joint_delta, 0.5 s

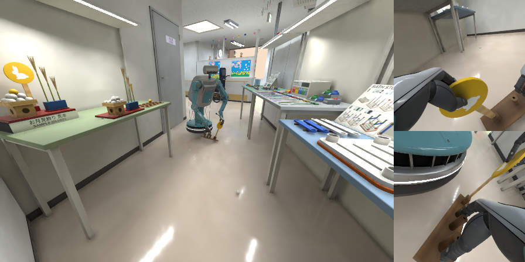R joints 22 11 -35 53 36 -35 -73, 317 -160 169, -6 -30 -95, 15 94 -31, 92, tips 15 -7 124, 21 100 125, 4 100 125. L joints 43 38 -97 81 -67 -30 154, 369 117 279, -4 -47 -88, -98 17 -5, 4, tips 14 -38 124, 21 -56 125, 4 -57 125. Torso joints 17. Base. Camera 1681 -1709 1036, -66 65 -37, 70 71 -1

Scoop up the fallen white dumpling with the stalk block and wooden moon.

R505500500497503498498500t500501500i500500500m500500500 L500499500498499500501496t501481493i499514494m501506497
